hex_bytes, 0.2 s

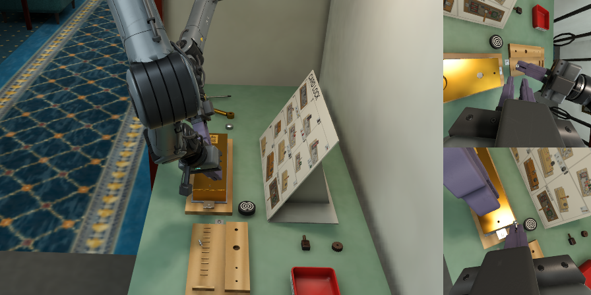R 1 716 979, 41 77 48, 91 -33 -24, 2. L -29 670 1040, 27 71 -65, -26 -60 -76, 16. Base. Camera 849, 1 54 84, 100 -2 0

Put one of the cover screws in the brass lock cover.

8C976F7A58D196C644FEB800800800800800800D59800800800
